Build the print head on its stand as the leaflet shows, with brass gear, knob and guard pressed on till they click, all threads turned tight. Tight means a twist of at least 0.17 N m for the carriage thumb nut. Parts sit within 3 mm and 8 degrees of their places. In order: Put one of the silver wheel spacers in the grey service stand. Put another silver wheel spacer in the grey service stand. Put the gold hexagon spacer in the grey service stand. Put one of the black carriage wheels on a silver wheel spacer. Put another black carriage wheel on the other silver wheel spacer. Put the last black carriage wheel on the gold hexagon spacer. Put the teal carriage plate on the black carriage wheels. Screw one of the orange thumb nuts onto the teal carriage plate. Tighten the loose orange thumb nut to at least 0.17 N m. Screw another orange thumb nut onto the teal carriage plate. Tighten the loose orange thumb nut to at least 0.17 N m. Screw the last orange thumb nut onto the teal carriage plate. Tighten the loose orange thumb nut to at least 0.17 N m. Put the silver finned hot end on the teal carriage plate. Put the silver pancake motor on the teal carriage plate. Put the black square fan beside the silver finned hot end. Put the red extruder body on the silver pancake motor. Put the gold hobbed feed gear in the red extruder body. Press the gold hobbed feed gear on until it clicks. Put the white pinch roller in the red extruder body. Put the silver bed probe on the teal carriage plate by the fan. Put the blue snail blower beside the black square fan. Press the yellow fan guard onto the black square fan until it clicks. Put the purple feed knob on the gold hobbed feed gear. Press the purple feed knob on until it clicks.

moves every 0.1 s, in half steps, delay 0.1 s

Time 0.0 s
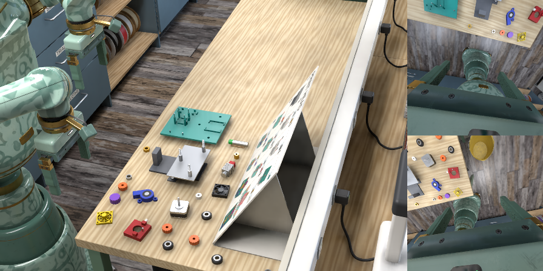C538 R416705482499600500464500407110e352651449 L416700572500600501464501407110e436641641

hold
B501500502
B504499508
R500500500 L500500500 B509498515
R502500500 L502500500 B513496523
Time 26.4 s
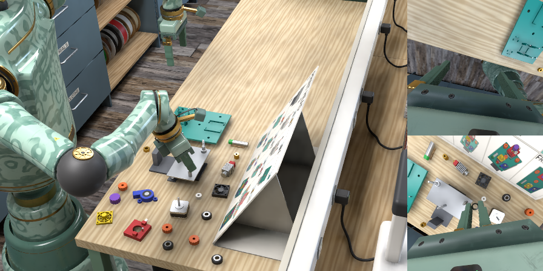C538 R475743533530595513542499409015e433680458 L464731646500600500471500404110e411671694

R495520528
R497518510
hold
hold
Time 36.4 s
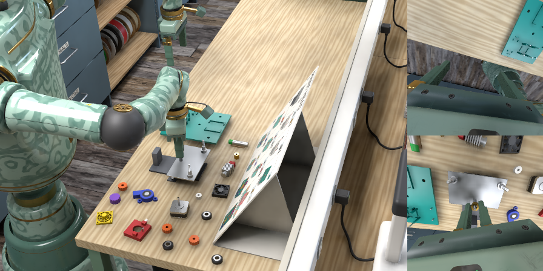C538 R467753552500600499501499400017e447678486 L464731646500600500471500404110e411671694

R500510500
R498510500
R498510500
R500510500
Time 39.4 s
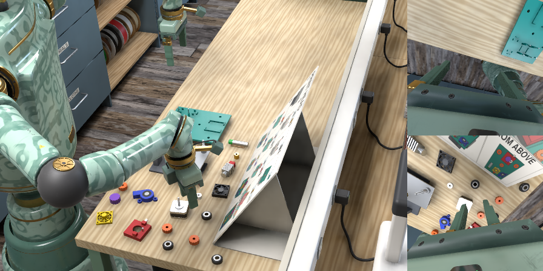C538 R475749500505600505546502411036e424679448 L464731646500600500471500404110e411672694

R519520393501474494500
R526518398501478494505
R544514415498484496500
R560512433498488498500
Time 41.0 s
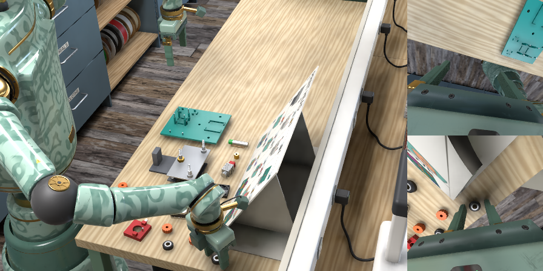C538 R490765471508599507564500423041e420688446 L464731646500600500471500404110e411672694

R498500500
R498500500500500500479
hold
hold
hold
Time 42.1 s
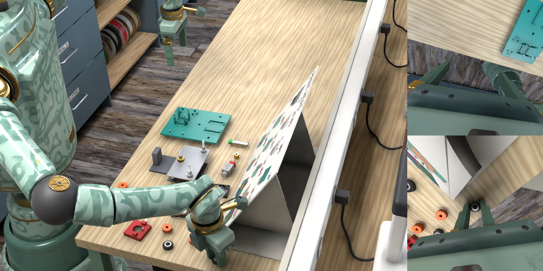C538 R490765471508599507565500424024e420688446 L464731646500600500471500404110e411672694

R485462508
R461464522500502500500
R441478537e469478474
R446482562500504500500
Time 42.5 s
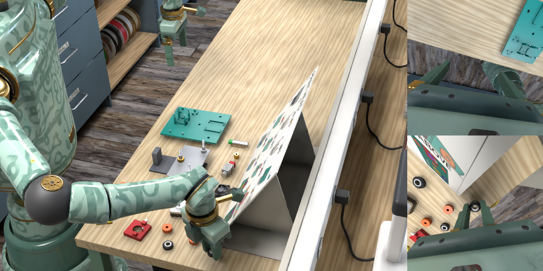C538 R484759474509599507564500423024e415684442 L464731646500600500471500404110e411672694

R462478582502508500500
R479478594502510502500
R488474597500512502500
R492474598500514500500
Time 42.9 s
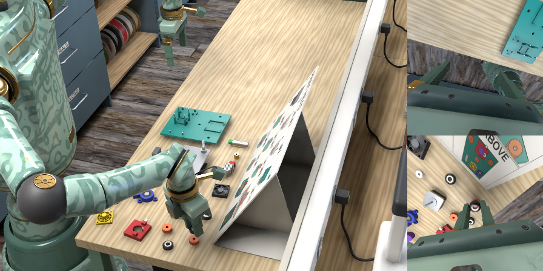C538 R477755489509599507560500420024e416683443 L464731646500600500471500404110e411672694

R493474596500514500500
R493474596500514500500
R493472596502512500500
R493474596502512500500
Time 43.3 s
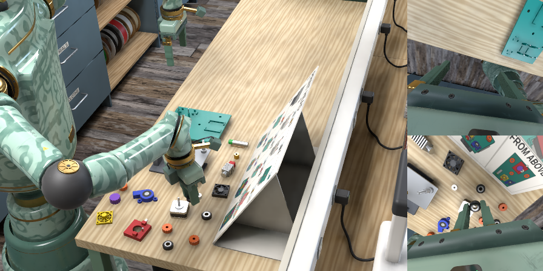C538 R475749512510599505551499414024e429681453 L464731646500600500471500404110e411672694

R493474594500512500500
R494478586500510500500
R495482574502506500500
R496502548502504500500
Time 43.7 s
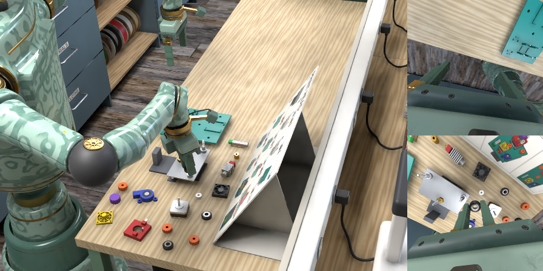C538 R474745529510599504544499410024e437679463 L464731646500600500471500404110e411672694

R497518524
R497518506
R500506500
hold
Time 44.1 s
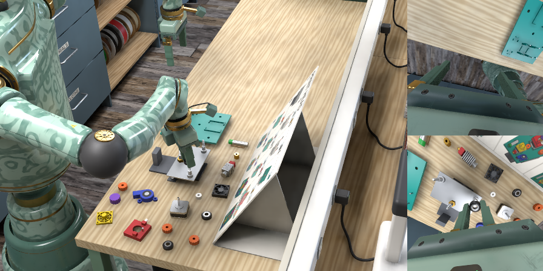C538 R474747536510599505543500410024e440680468 L464731646500600500471500404110e411672694

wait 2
R498500500
R498502500
R498506500
R498510500
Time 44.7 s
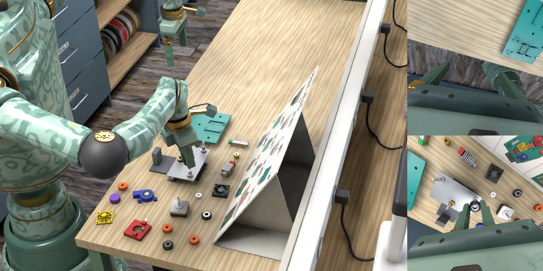C538 R474747536510599505543500410024e440681468 L464731646500600500471500404110e411672694

R498512500
R500510500
R500510500
R500510500
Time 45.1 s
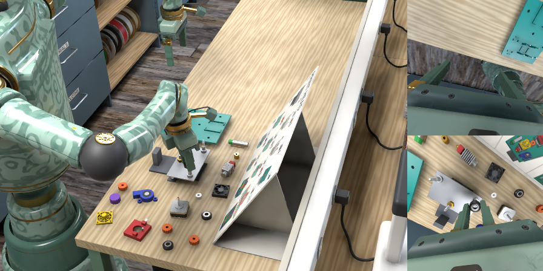C538 R474750536510599505543500410024e440682468 L464731646500600500471500404110e411672694

R498510500
R498510500
R498510500
R500510500
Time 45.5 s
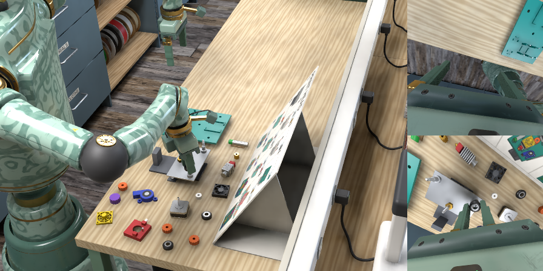C538 R474752536510599505543500410024e439684468 L464731646500600500471500404110e411672694

R500510500
R498498500
hold
hold
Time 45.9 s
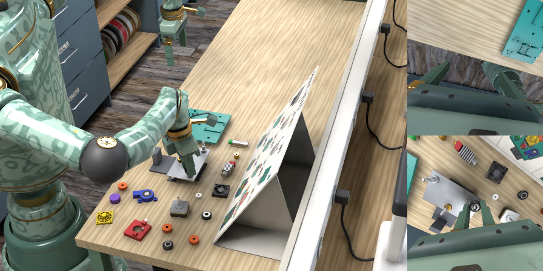C538 R474753536510599505543500410024e439684468 L464731646500600500471500404110e411672694

hold
hold
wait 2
R502500500
hold
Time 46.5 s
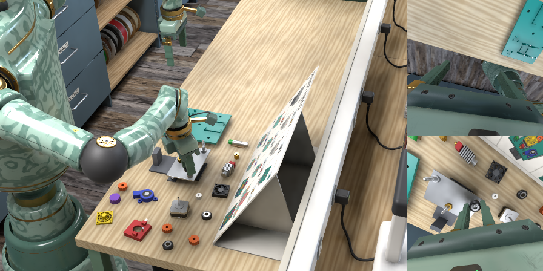C538 R474753536510599505543500410024e439684468 L464731646500600500471500404110e411672694

R502502500
R502502500
R502504500
R500504500
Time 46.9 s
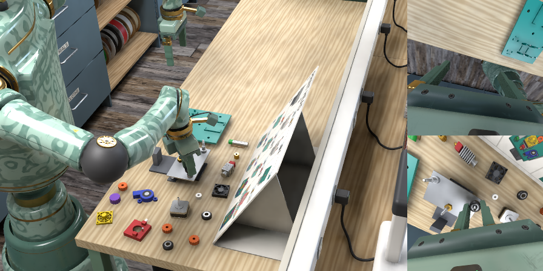C538 R474753536510599505543500410024e439684469 L464731646500600500471500404110e411672694

R498506500
R498508500
R498510500
R498508500
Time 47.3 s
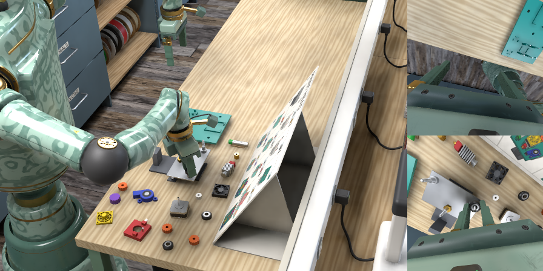C538 R474755536510599505543500410024e439685469 L464731646500600500471500404110e411672694

hold
R500500500
hold
hold
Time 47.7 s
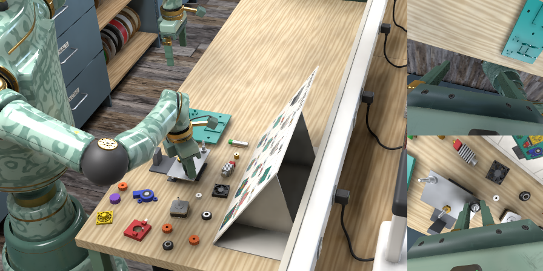C538 R474756536510599505543500410024e439686469 L464731646500600500471500404110e411672694

R500500500500500500510
R500500500500500500509
hold
hold
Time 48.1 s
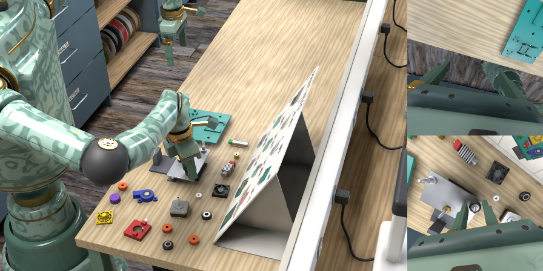C538 R474756536510599505543500410033e439686469 L464731646500600500471500404110e411672694

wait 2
R498472498498500502500
R496444498498500504500
R496422500495500509500
R496416500494500513500
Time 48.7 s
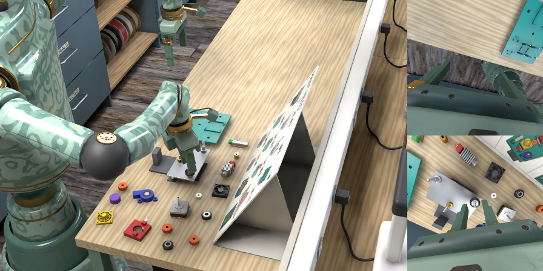C538 R474746536507600503543499410033e441679469 L464731646500600500471500404110e411672694

R496420500494500513500
R496434500495500509500
R498462500
R500486500
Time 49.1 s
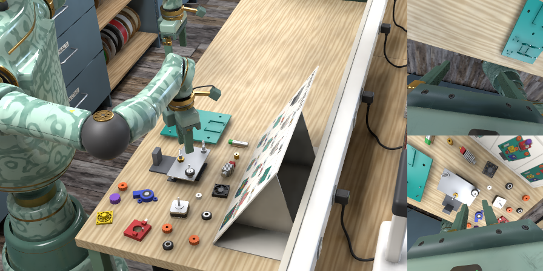C538 R473732536500600499543499410033e442670471 L464731646500600500471500404110e411672694

hold
hold
R498500500
hold
B500503498
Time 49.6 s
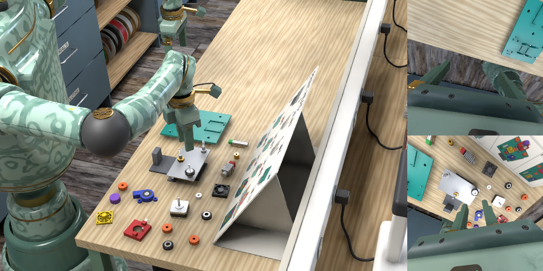C538 R473732536500600499543499410033e442670471 L464731646500600500471500404110e411672694

B502510492
B504521483
B506532474
B508541466
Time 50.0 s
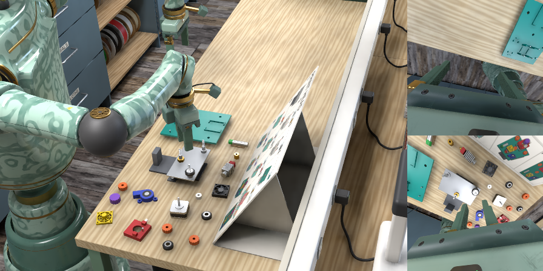C538 R473732536500600500541499409033e440670473 L467731647500600501469501405110e415672697

B510548460
B511554456
B511557454
B511558453
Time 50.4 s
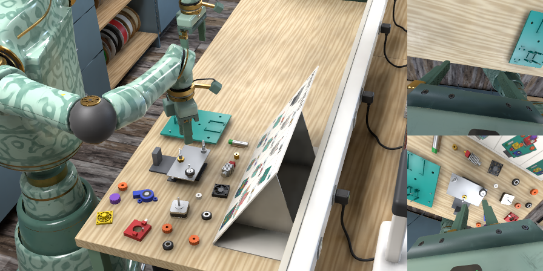C538 R473732544500600499530499405033e434670484 L480731654500600500458500409110e434672710

B512556454
B511553457
B509547462
B507539469
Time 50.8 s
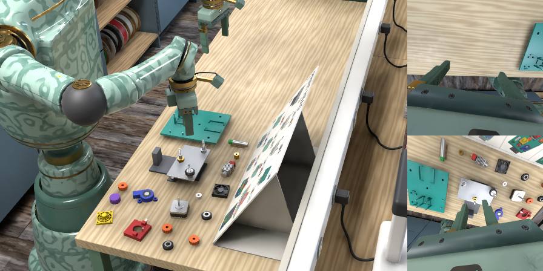C538 R475732553500600499515499401033e426670502 L498731661500600500445500417110e463672724

B506529476
B504518485
B501508493
hold
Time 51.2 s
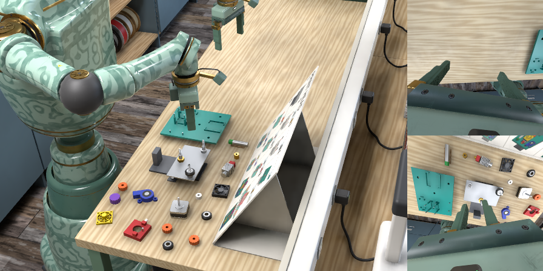C538 R477732557500600499509499400033e425670507 L506731664500600500440500420110e473672727

hold
hold
hold
R505512474500504500500
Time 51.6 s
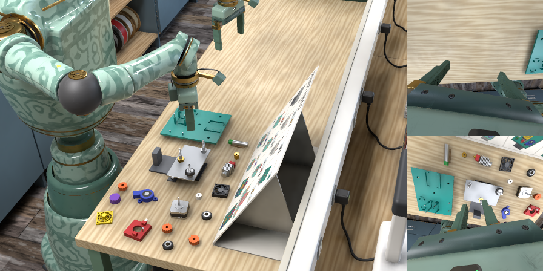C538 R476732557500600499509499400033e424670507 L506731663500600500440500420110e472672727

R507524444500510500503
R509536423500516500500
R512542413500520500500
R515544407500524500500
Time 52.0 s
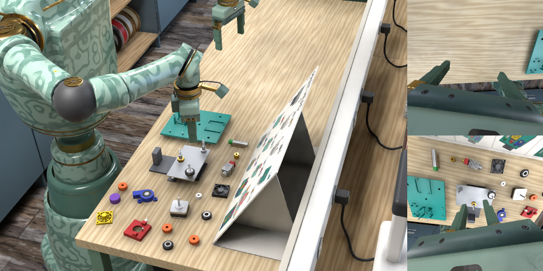C538 R478738544500600499500499400036e419674503 L506731663500600500440500420110e472672727

R515544405500528500504
R513544405500528500500
R513544405498528500500
R515542409498524500500
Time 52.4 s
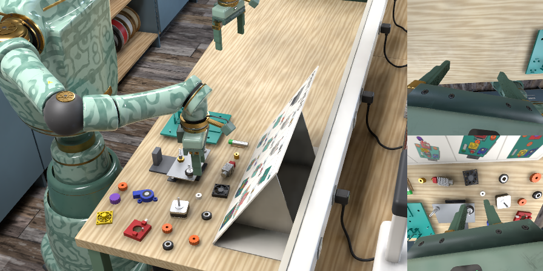C538 R481748524499600500480500402040e415680500 L506731663500600500440500420110e472672727

R514540415500520498500
R510534433500514498500
R506528452498510498503
R505516474
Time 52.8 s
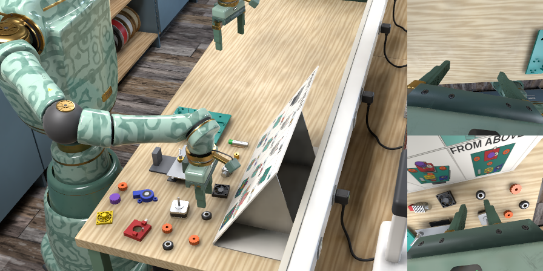C538 R484756508499600500467500405040e415684501 L506731663500600500440500420110e472672727

hold
R500498500500500500500
hold
R500498502
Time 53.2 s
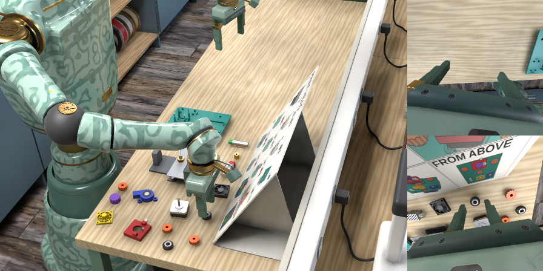C538 R484758506499600500466499406043e415685501 L506731663500600500440500420110e472672727

hold
hold
hold
R498518500
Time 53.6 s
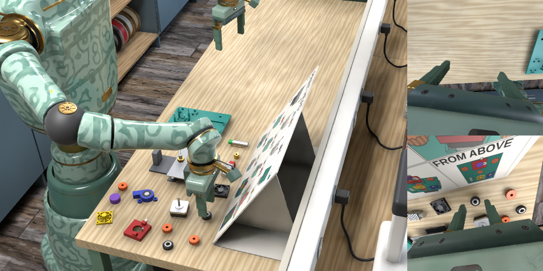C538 R484758506499600500466499406043e415685501 L506731663500600500440500420110e472672727

R498534502
R498536502
R498528500
R498516500
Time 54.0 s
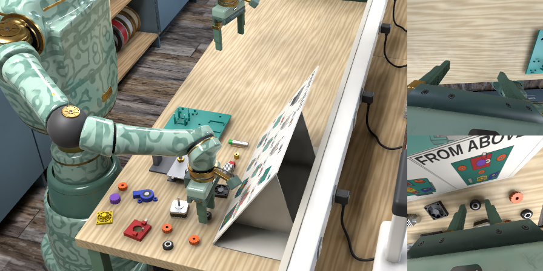C538 R484764506499600500466499406043e415687502 L506731663500600500440500420110e472672727

hold
R500498500
R500498500500500500478
hold
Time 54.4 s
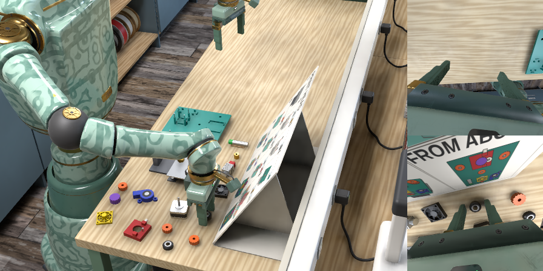C538 R484765506499600500466499406025e416689502 L506731663500600500440500420110e472672727

hold
hold
R498498500500500500495
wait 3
R499476506
R500456518
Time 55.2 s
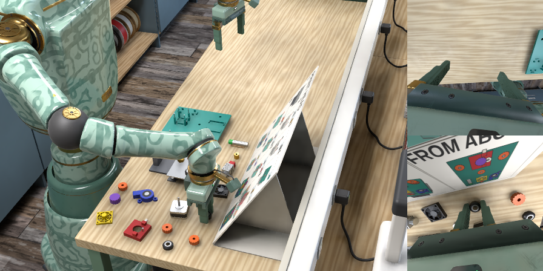C538 R484765506499600500466499406025e415688502 L506731663500600500440500420110e472672727

R498452548
R499462576
R499468595
R498468602
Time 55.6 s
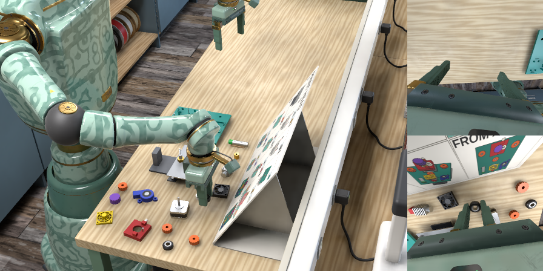C538 R484757515499600499466499406025e415684501 L506731663500600500440500420110e472672727

R496470602
R498470602e532474522
R498470602
R498468602
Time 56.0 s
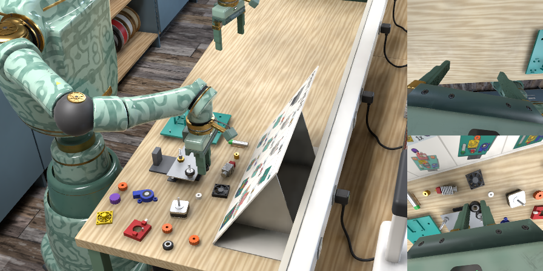C538 R483749539499600499466499406025e423678506 L506731663500600500440500420110e472672727

R497472594
R498478580
R498498554500500500500
R499516528
